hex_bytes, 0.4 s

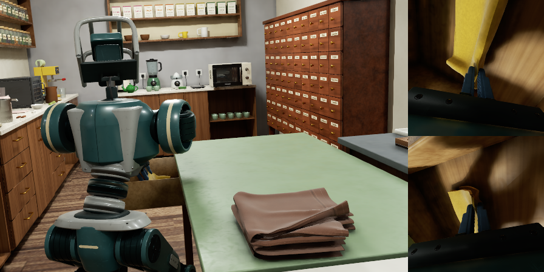R -280 536 1795, 43 90 6, -89 44 -12, 8. L -296 533 1969, 44 90 6, -89 44 -11, 8. Base. Camera 1238, -1 18 98, 100 6 0

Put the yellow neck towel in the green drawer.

7F693486D750807802F5A7FB9338707487FA800F2D800800800
